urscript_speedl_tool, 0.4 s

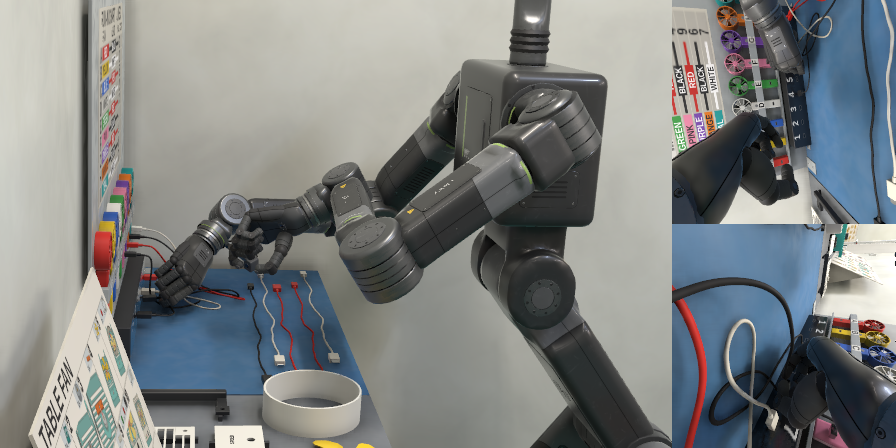R -300 581 1746, -76 64 -9, 19 8 -98, 0, tips 18 37 105, 19 54 107, 6 43 74, -10 40 66, -21 39 59. L -123 462 1570, -41 64 -65, 85 0 -53, 14, tips 17 -26 107, 17 -67 107, 6 -44 74, -10 -41 66, -22 -39 60. Base. Camera 601, 1 23 97, 100 -6 0

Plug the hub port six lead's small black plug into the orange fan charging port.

speedl(in_tool([-0.009, -0.001, 0.010, 0.00, 0.00, 0.00]), a=5) # right
rq_move(254) # right
set_thumb([-0.001, 0.003, 0.004]) # right
set_index([-0.003, 0.010, 0.004]) # right
set_middle([0.000, 0.000, 0.000]) # right
set_ring([0.000, 0.000, 0.000]) # right
set_little([-0.001, -0.002, 0.003]) # right
speedl(in_tool([0.000, 0.000, 0.000, 0.00, 0.00, 0.00]), a=5) # left
rq_move(216) # left
set_thumb([0.000, 0.000, 0.000]) # left
set_index([0.000, 0.000, 0.000]) # left
set_middle([0.000, 0.000, 0.000]) # left
set_ring([0.000, 0.000, 0.000]) # left
set_little([0.000, 0.000, 0.000]) # left
set_base([0.000, 0.000, 0.000])
